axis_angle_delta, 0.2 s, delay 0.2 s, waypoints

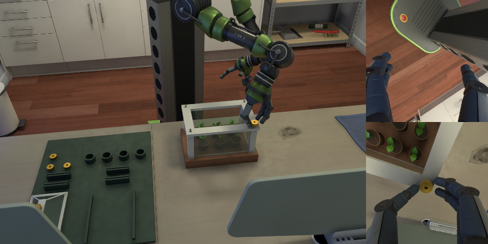R 570 -106 930, -1 1 -100, 0 100 1, 29, tips 0 -24 145, 12 22 146, -12 22 146. L 78 218 704, -28 -20 -94, -77 -53 34, 126, tips 0 75 145, 12 -74 147, -12 -74 147. Base. Camera 1199 -756 1640, -67 39 -63, 52 85 -3

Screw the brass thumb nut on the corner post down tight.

right position: -0.1 -0.1 0.0; rotation: -0.01 -0.01 1.00 56.3; gripper: 2.9; thumb: 0.0 0.0 0.0; index: 0.0 -0.1 0.0; middle: 0.0 0.0 0.0
left position: 0.0 0.0 0.0; rotation: 0.91 -0.37 0.20 0.6
base: 0.0 0.0 0.0
